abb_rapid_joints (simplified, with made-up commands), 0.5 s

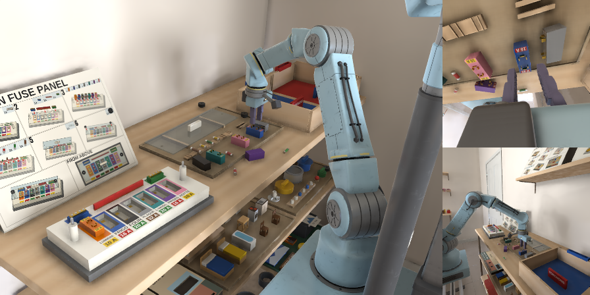R joints 41 34 14 88 -29 71 -44, 527 -289 70, -1 0 -100, 0 -100 0, 32. Torso joints 424. Base. Camera -158 892 677, 50 -73 -47, -81 -59 5
MoveAbsJ [40.9,33.6,14.2,88.0,-28.9,70.6,-43.7], v10, fine, tool0;
g_MoveTo 31.8;
Set_torso [424.2];
Set_base [0.0,0.0,0.0];

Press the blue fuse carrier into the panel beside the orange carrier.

MoveAbsJ [41.0,34.5,14.2,89.3,-28.4,67.8,-43.3], v30, fine, tool0;
Set_base [0.0,0.1,0.0];
